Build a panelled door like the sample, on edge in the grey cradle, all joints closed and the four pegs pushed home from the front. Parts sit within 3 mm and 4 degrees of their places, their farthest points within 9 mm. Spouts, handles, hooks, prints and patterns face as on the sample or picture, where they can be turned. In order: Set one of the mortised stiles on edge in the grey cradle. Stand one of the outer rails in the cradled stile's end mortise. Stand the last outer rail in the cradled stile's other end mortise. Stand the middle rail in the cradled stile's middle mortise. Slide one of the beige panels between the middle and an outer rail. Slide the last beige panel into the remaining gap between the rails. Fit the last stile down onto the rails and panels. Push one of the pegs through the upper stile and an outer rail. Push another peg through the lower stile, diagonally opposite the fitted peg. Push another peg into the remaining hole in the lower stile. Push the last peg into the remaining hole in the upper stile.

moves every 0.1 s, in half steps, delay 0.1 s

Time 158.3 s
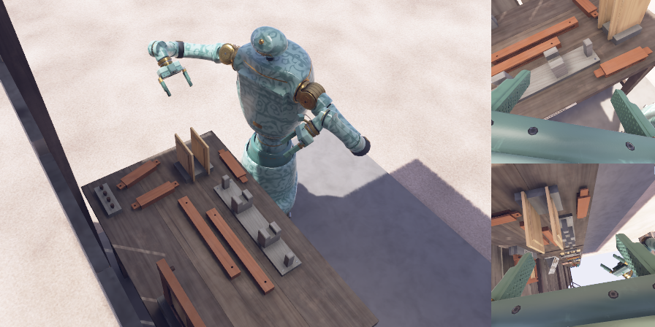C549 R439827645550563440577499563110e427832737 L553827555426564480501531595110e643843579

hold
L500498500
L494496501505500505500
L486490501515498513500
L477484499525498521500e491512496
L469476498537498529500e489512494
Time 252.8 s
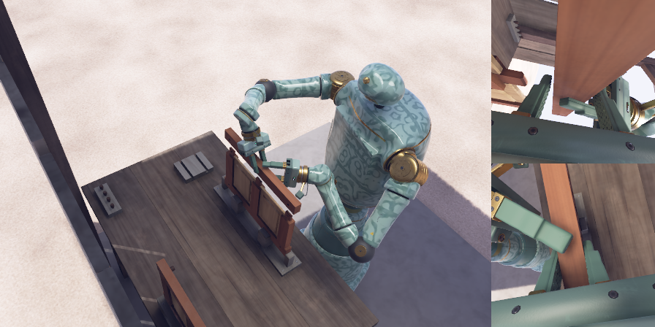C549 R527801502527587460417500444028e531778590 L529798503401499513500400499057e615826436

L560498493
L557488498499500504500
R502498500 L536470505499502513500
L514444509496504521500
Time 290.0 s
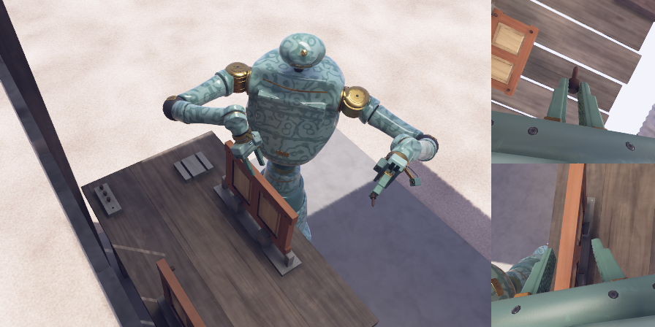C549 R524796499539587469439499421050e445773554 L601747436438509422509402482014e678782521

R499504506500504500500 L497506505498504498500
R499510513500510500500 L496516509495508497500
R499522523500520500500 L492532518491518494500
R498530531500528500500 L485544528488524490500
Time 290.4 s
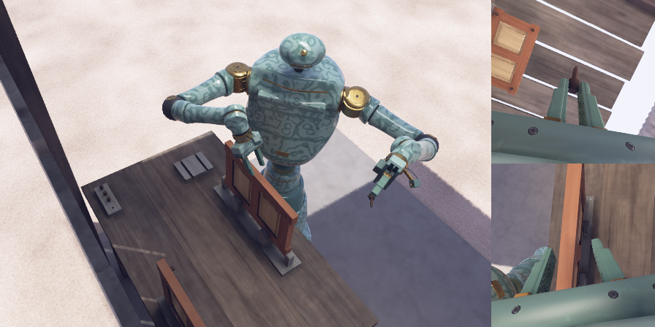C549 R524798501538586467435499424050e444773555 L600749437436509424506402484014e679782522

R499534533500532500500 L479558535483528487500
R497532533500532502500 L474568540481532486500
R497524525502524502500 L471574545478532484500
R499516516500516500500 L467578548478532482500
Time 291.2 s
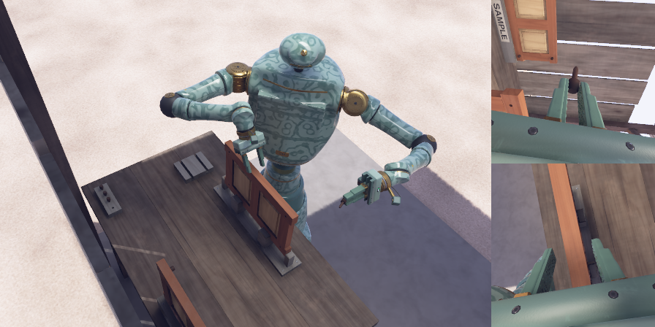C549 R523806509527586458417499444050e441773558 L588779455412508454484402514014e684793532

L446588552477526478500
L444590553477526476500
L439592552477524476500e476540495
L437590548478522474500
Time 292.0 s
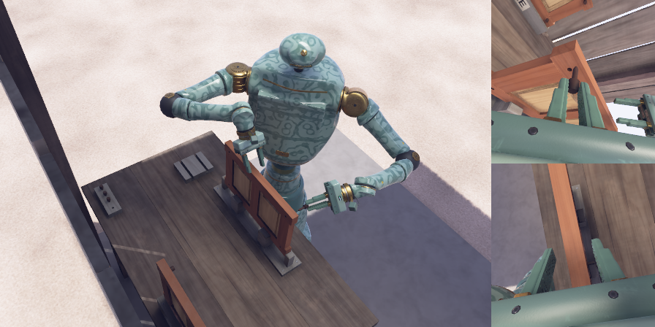C549 R523806509527587458417499444050e442773558 L564815475406527480467421552014e673813529

L490516508497504495500
hold
hold
R503510497
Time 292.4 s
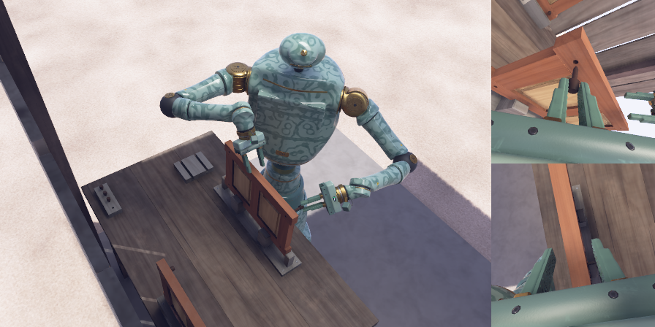C549 R523806509528587458417499444050e442773558 L563817476406529481466423554014e672814529

R507520492
R511534485
R515546483502500502500
R516548480
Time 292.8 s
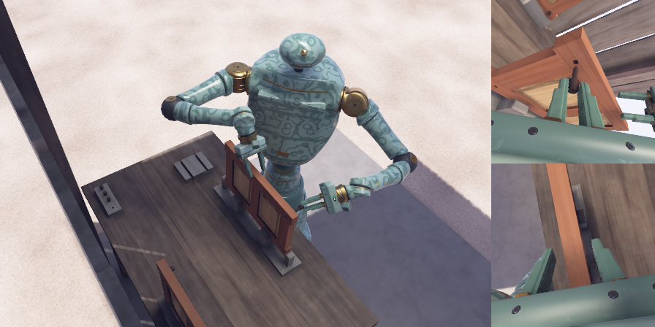C549 R525811507527587458417499444050e443775556 L563817476406529481466423554014e672814529

R513540483500500500500
R508526490
R505514495
R502504498
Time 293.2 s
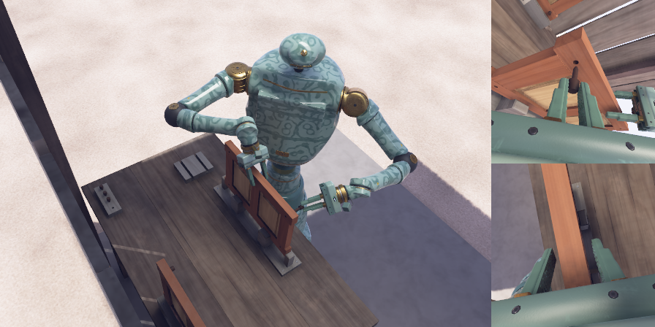C549 R527818503527587459417499444050e445781554 L563817475406529481466423554014e672814529

hold
hold
R500498502500500500460
R500500502500500500460
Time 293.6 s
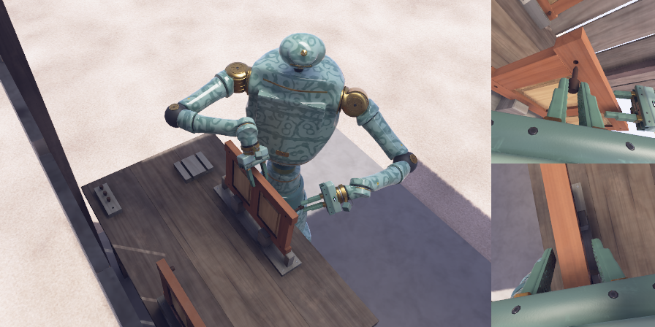C549 R527819503527587459417499444050e446781553 L563817476406529481466423554014e672814529

R500500502500500500460
R500500500500500500490
R500500500500500500490
R500500500500500500490
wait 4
R503506497
R505512493
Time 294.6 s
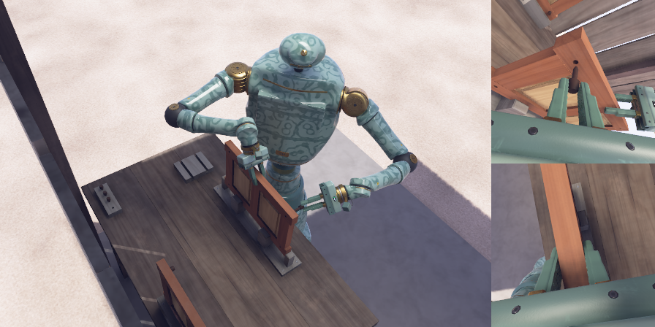C549 R527819503527587459417499444028e446781553 L563817476406529481466423554014e672814529

R510516488
R513518483
R510518481
hold
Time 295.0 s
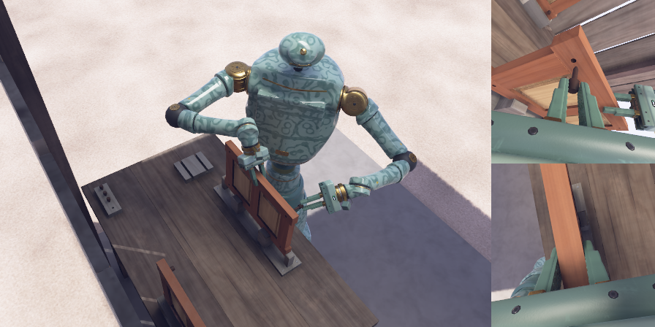C549 R528820502527587459417499444028e447782552 L563817476406529481466423554014e672814529

hold
hold
R508512490500496500500
R508514490500492500500
hold
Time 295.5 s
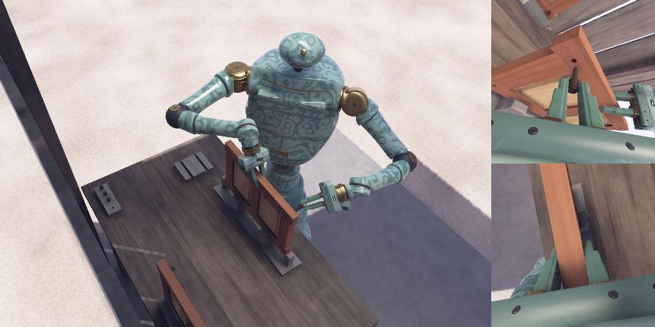C549 R528820502527587459418499443028e447782552 L563817476406529481466423554014e672814529

R508514490500496500500
R508514490502504500500
R508514488502512500500
hold
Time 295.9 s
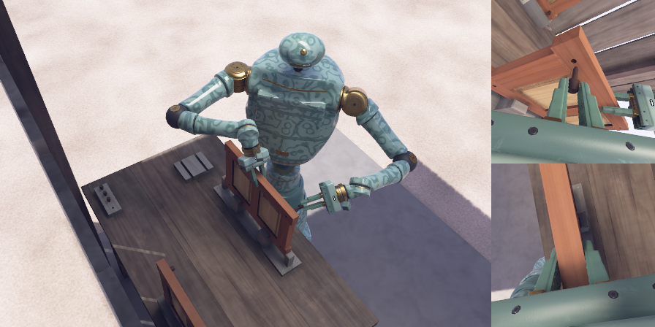C549 R528820502527587459417499444028e447782552 L563817476406529481466423554014e672814529

R506514489500504500500
R504514489500498500500
R506514491500494500500
hold
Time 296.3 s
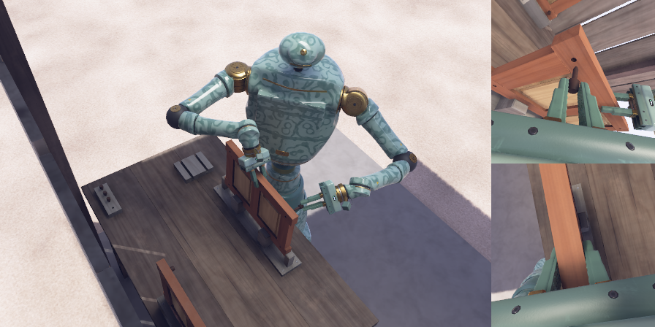C549 R529820502527587459417499444028e447783552 L563817476406529481466423554014e672814529

R508514490
hold
R506514491
hold
R506514491
hold
R503512497500500500500
R500510502
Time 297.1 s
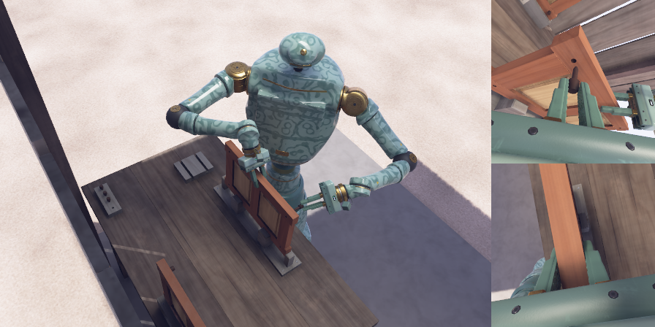C549 R529820502528587459418499443028e447783552 L563817476406529481466423554014e672814529

R498510502
hold
hold
hold
R502506500 L493502495500500498500
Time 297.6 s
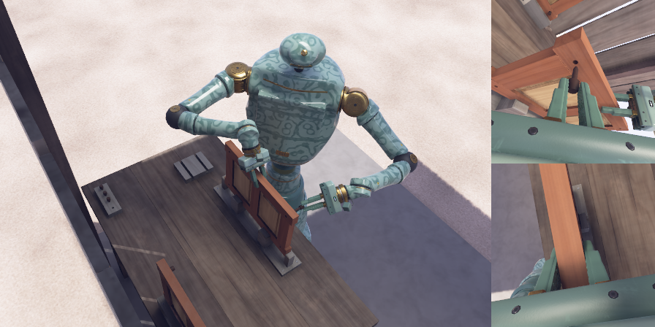C549 R529820502528587458418499443028e447783553 L563817476406528481466423554014e672814529

R502504498 L488502490
R502504498500500500500 L483502487502500498500
L481500486
R504504499500498500500 L476500485
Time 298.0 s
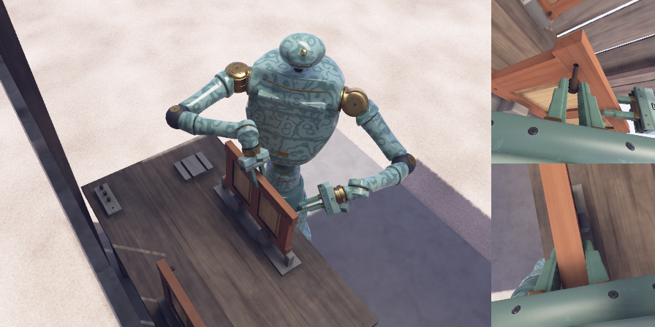C549 R529820502528587458418499443028e447783553 L561817474406530481465423554014e670814527

R507504503500494500500 L473500481
R509504504500490500500 L469500480
L469500480
L470500482
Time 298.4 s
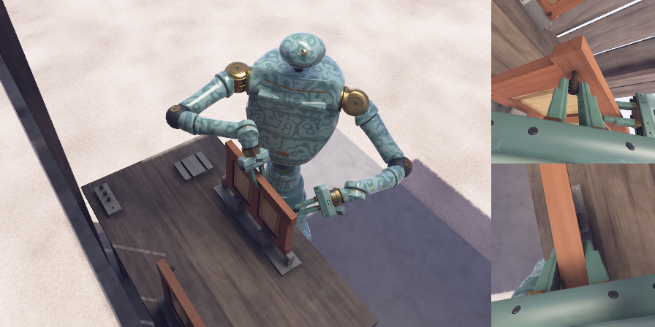C549 R528820501527587458417499444028e447783553 L556817471406530482465423553015e664816522

L474500483
L481500488
hold
hold
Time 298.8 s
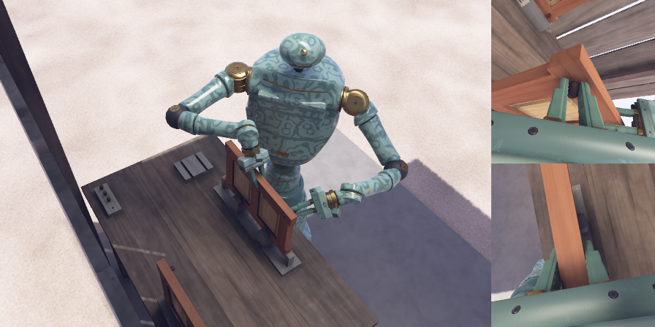C549 R528820501527586458417499444028e447783553 L553817469407531482465423553014e661816521

hold
R509504502500494500500 L500500500
R507504503500498500500 L507498503500500500510
R506504501 L507498503500500500509
L504498501
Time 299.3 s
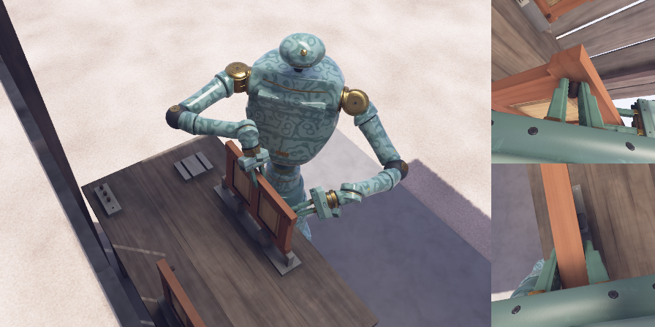C549 R528820502527586458417499444028e447783553 L554817469406530482465423553016e662816521

L502500502500500500500
L505500503
L518504517
L529506529
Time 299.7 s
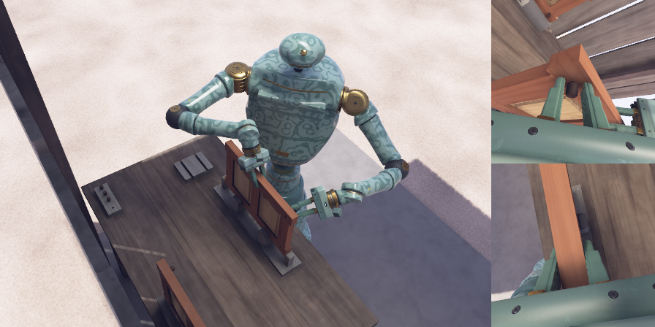C549 R528820502527586458417499444028e447783552 L554817470406531482465423554023e663816522

L523506524
hold
hold
L500500498500500500476
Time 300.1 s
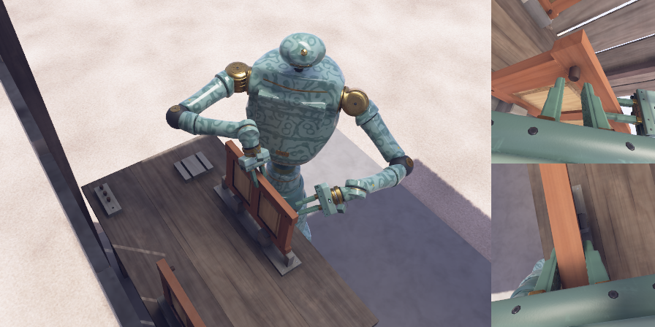C549 R529820502527586458417498444028e447783552 L559818474406530482465423554023e667815525

L500500500
hold
hold
hold
hold
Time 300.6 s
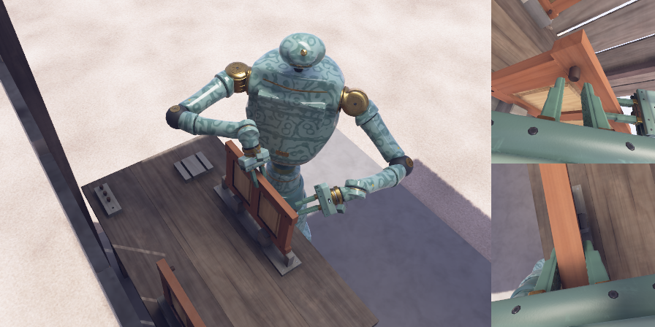C549 R529820502527586458417499444028e447783552 L558818474406530482465423554023e667815525

hold
hold
L500500498
R504504499502496500500 L494500493
R506504501502492500500 L487500486
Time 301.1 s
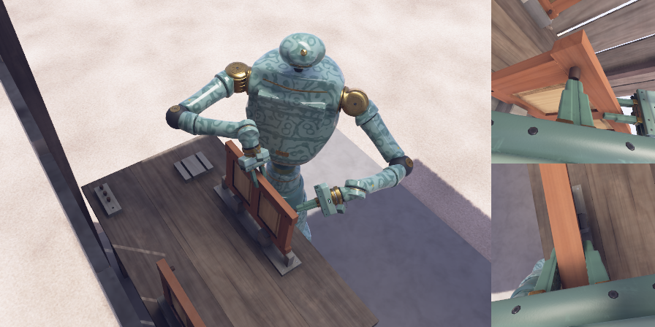C549 R529820502527586458417499444028e447783552 L558818474406530482465423554000e667815525

L483500485
L478498484500500500500
R509504504
L488500492
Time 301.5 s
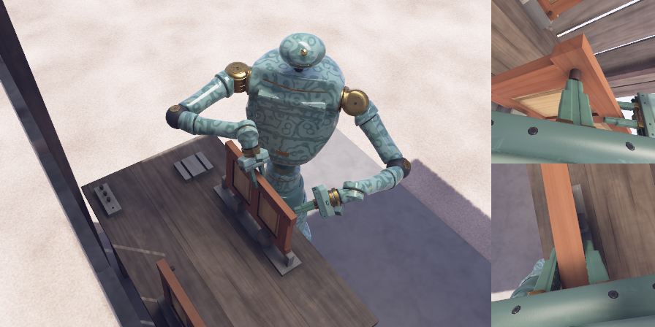C549 R528820501527587458417499444028e447783553 L556818472407531482464423554000e664816523

hold
L489500494
L491500496
R509504504 L501500504
R509504502500492500518 L515500513
L530496516
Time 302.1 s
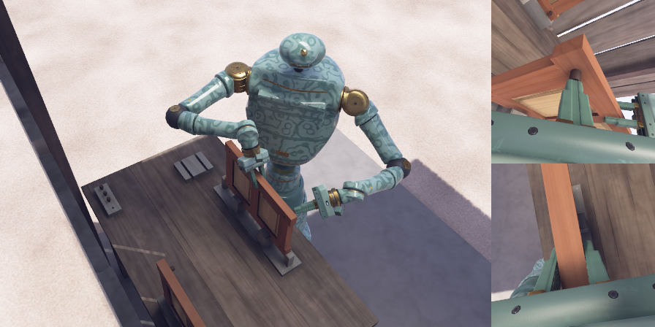C549 R528820501528587458418499443028e447783553 L556818472407531482465423554000e665816523

L543488511
R500500502 L548478504506496499500
L546474496511492496500
L535470482519486494500
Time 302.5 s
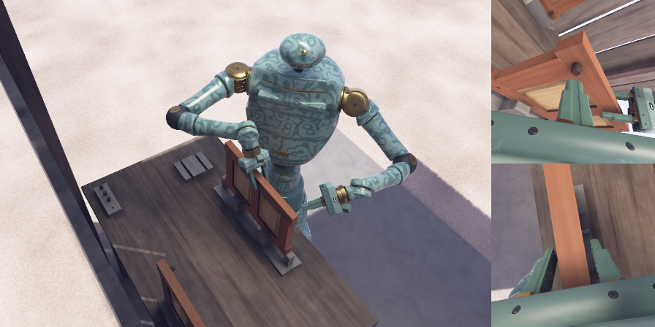C549 R529821501528587459419499441046e447783553 L564816474407531482464423552000e672812527

R500496502 L524470470527482492540
R495486505 L519470463533480491540
R490472512 L518468461533478491540
R486456521 L517466464533478491511
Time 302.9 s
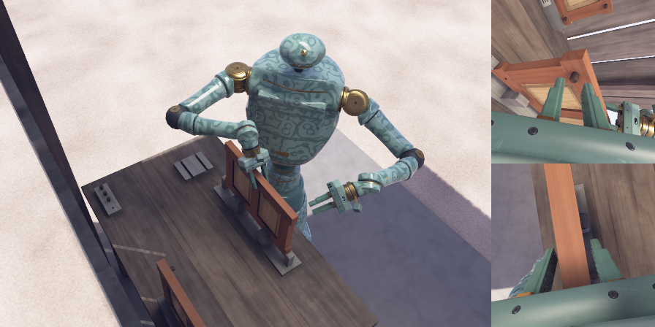C549 R529820502529587459419499441046e446783553 L570810468411540478454417533039e674804524

R481446527500500498500 L517468464533478491500
R473454518497502497500 L519468463535478491500
R462472504493504495500 L519468463534478489500
R445496483488508490500 L517468466533478491500
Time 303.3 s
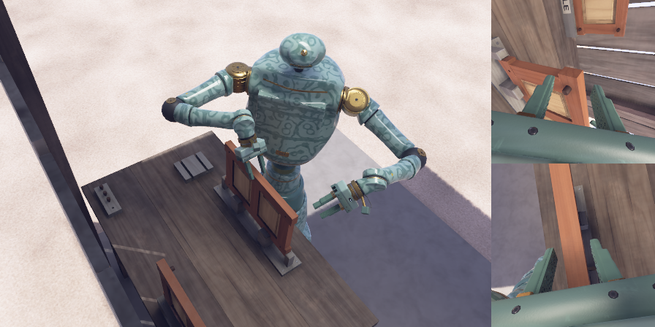C549 R524810506530586457419499442046e441777559 L574803459419554476445417501050e671795516

R426518469481512488500 L515468466533478491500
R410530460476516485500 L518470468533478491500
R397546459477520487484 L517468466532478489500
R384562457478522490500 L515470464534478489500
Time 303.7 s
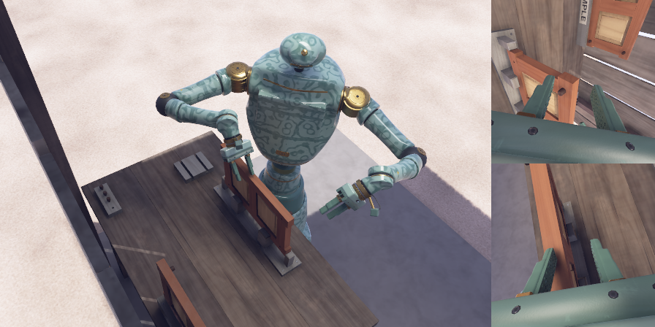C549 R512810501535576445415501448047e434783571 L578797453426563477441423477050e667789511

R367574453477526497500 L512470461535478491500
R550464512506490499508 L485514507486508503500
hold
hold
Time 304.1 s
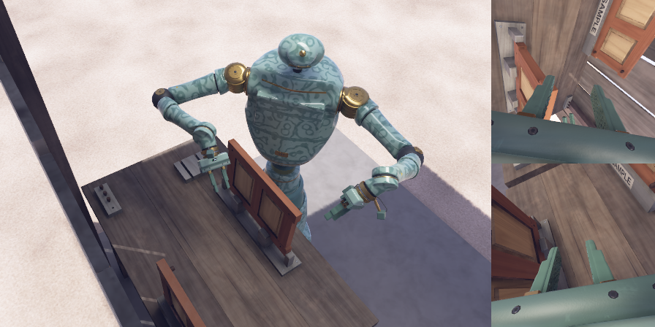C549 R499816495537567436411506455038e430789583 L577794448431570480440430461050e663785508

R505502503
hold
hold
R488498490500498500492 L506494501502496502500
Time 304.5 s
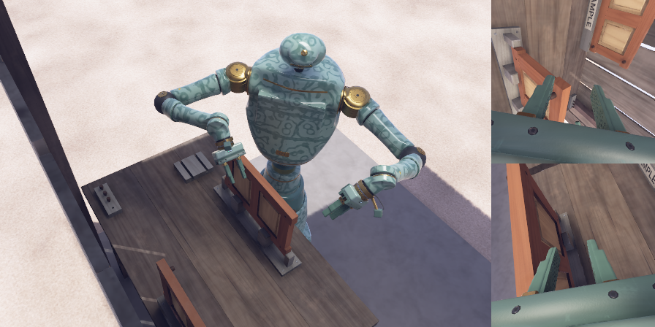C549 R507811499537571440413504451038e432787577 L578796451429567478440426469050e665787510

R471500480500500500500 L514488499504490501500
R447514472495502497500 L513480495505480503500
R435532473486506491500 L513472493507472503500
R428552479479510486500 L522466495509466504500
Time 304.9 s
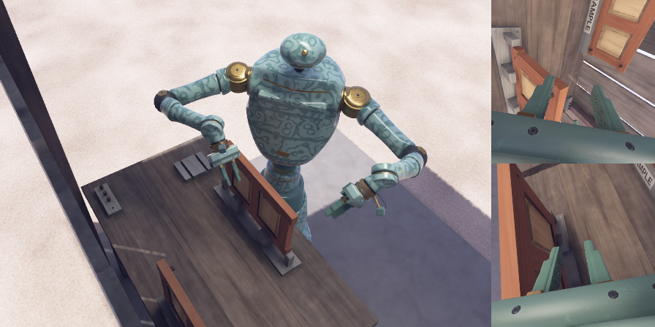C549 R501812495538570440413505451030e431787580 L580794450430566474444426463050e666786510

R421566484472514484500 L529464494511462504480
R414572490472520484500 L534464495509460506500
R409574493472522485500 L536466494509460506500
R407572497477526487500 L538470496509460506500
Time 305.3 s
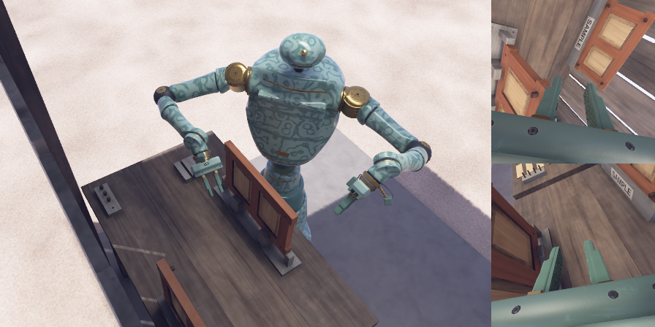C549 R486825491539554426409507458030e428793595 L585787449436567461458428445030e670782512

R406568502481530488500 L540470496509460506500
R404566508486532491500 L544472497508460507500
R402564513490536492500 L547472498508460509500
R401562517494538493500 L551474499508460509500
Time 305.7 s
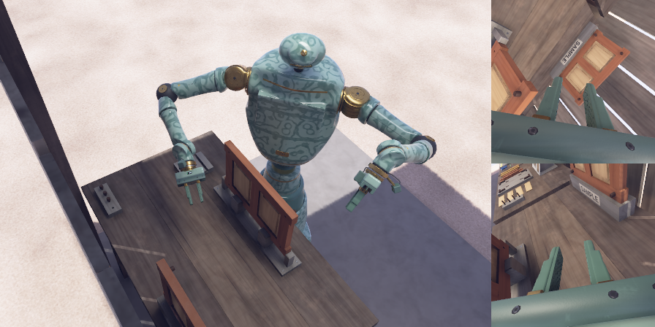C549 R466839491527540412404510476030e430800607 L593781447446567449479431431030e674777515

R400558521499542494500 L553476501508462509500
R403552525503542495500 L557478500506462509500
R404546529505544495500 L560482502506460509500
R409540532507542496500 L562482503504460511500
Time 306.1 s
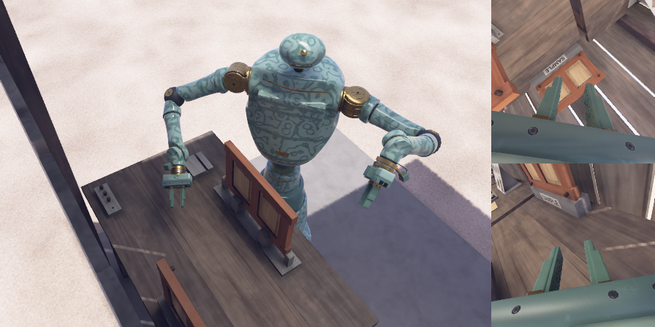C549 R446852495503539408401514502030e436812616 L605776447458567439504434425030e678774520

R409538536511542496500 L564484505504462511500
R412534537513542495500 L570486503504462511500
R414532539515542495500 L572488503503460512500
R415528541517540494500 L576492502503460512500
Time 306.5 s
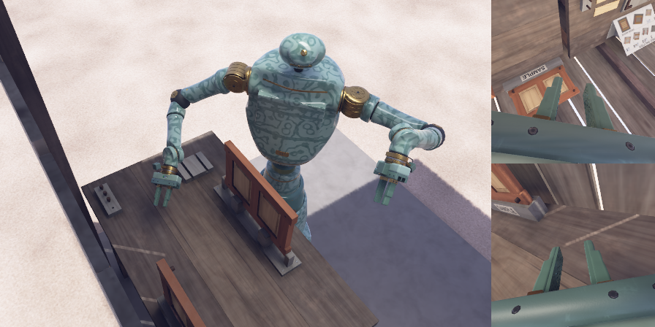C549 R427860503479545413406515531030e441819621 L618773447471566431530438428030e683772525

R415524545519540494500 L579494504501462512500
R416522547519538492500e495492495 L583496505501462514500
R417522551519538492500e490488492 L585500506499462515500
R415518551521536491500e487484488 L589504504499462515500
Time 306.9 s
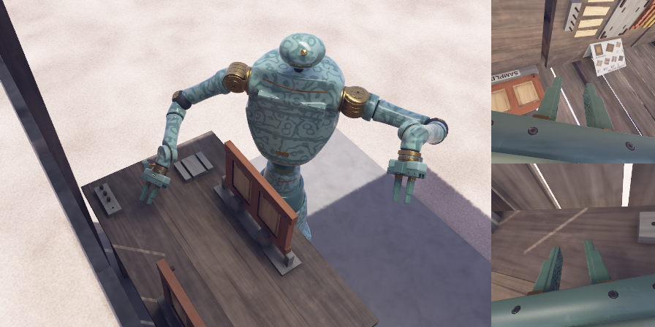C549 R409866512459557429419513557030e442820621 L634771448485565425555443439030e688771533

R414518555522536489500 L593506503499462515500
R412514556522534489500 L595508502497462517500
R411514560522532487500 L597512502496462517500
R409512562521530485500 L598514501495462515500
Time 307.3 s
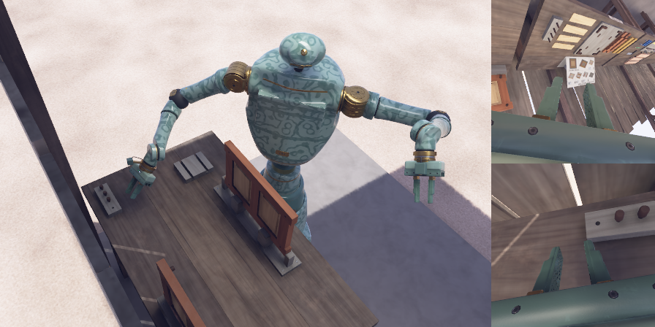C549 R391870523448569450437508577030e439816619 L653772448499563423576450458030e692770543

R406512565522530481500 L602518499493464516500
R401512564522528479500 L605522496492464518500
R405508561518524480500 L605524496492464518500e509500535
R423506551513518483500 L599524495491466516500e507506525
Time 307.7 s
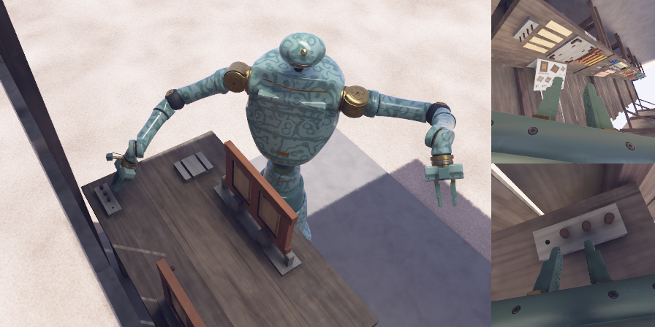C549 R371873536450582473455502589030e436812612 L674776447512560421589459482030e695769553

R447506538510512488500 L591524495491470514500e504502520
R474502520507506492500 L569518496494478511500
L544514497497486507500
L520506500
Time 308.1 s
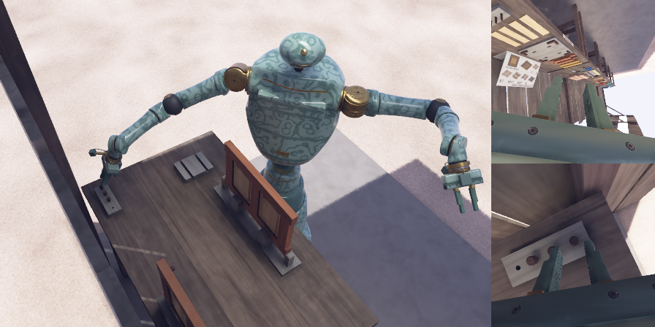C549 R360874544457589484463499593030e434810602 L693781446522558422595469503030e696770557

L506502501498498500500
hold
R500500500
R500502500
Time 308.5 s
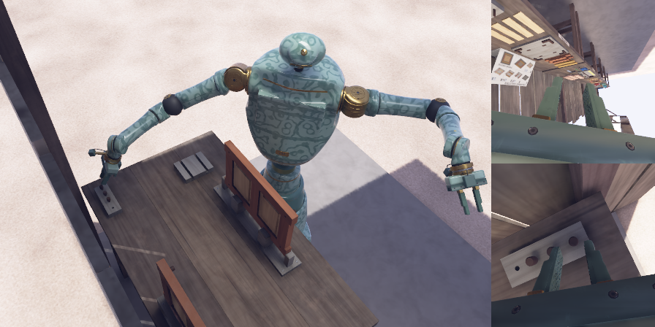C549 R359874544457589484463499593030e434810602 L695782445523557422595470506030e697769557

R498512498498502502500
R493524497
R489538494
R485544495
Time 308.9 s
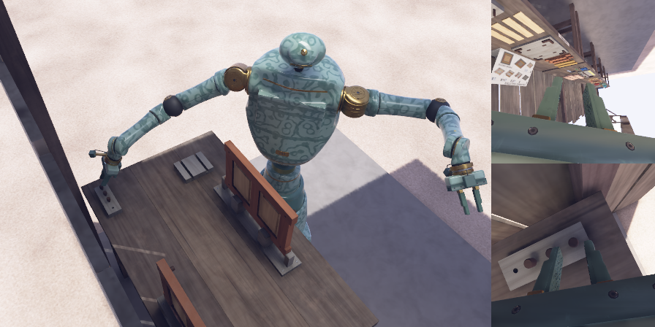C549 R359877544456588484464499593030e435811600 L695782445523557422595470506030e697769557

R489534494
R493518497
R496506501
hold
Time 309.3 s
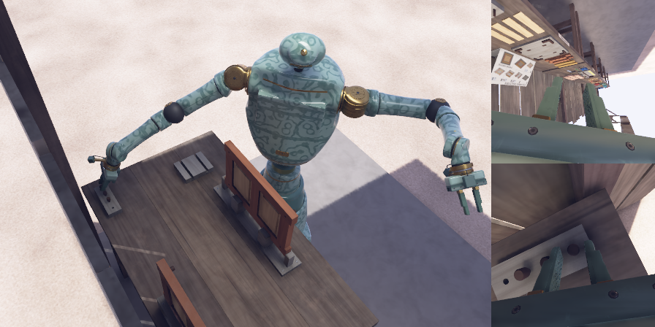C549 R356884543456588484464499593030e437812591 L695782445523557422595470506030e697769557

hold
R500498500500500500470
hold
hold
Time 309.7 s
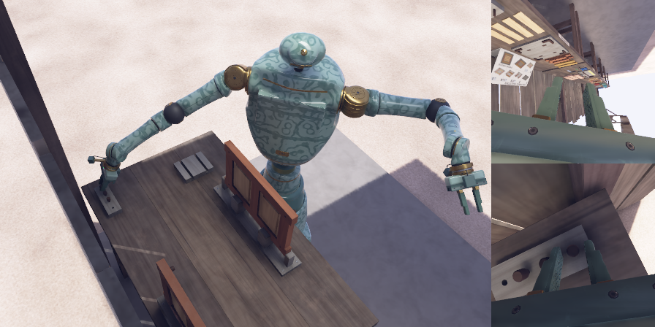C549 R356884543456588484464499593015e437812591 L695782445523557422595470506030e697769557

hold
R500500500
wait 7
R500492500
R500482500
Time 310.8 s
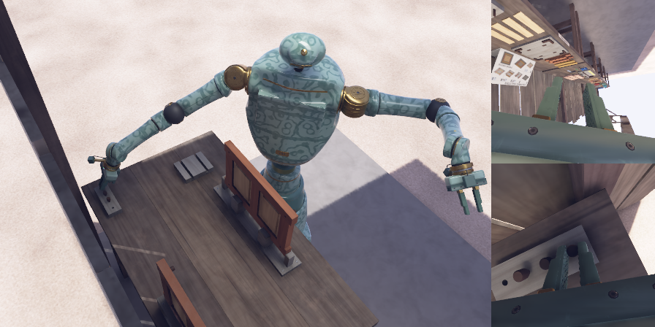C549 R356884543456588484464499593014e437812590 L695782445523557422595470506030e697769557

R500468500
R502458500
R505452503499496504500
R511456504496492511500
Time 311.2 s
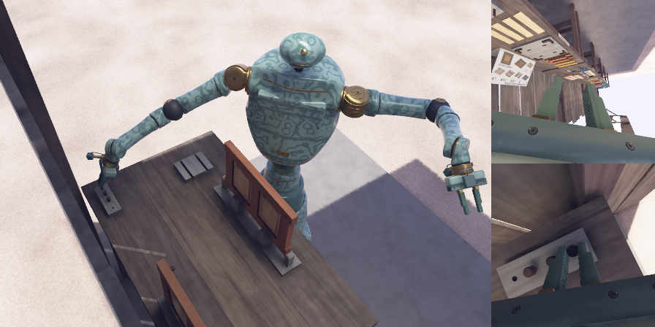C549 R356877542455588484464499593014e436811595 L695782445523557422595470506030e697769557

R524460505494484520500
R538466504494478528500
R551468501492474530500
R561470499490472531500
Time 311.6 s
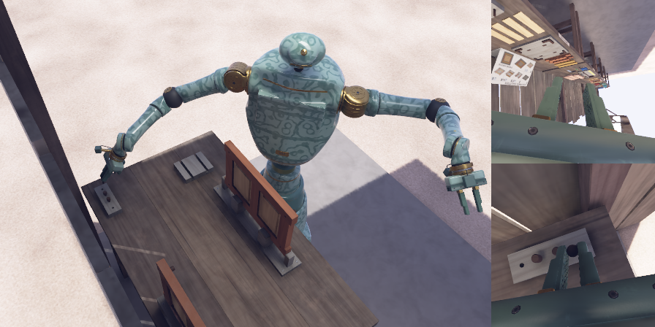C549 R362869544444579475454496589014e434809612 L695782445523557421595470506030e697769557

R571472495490472531500
R580474491492474530500
R588474489492474530500
R592474491492474530500
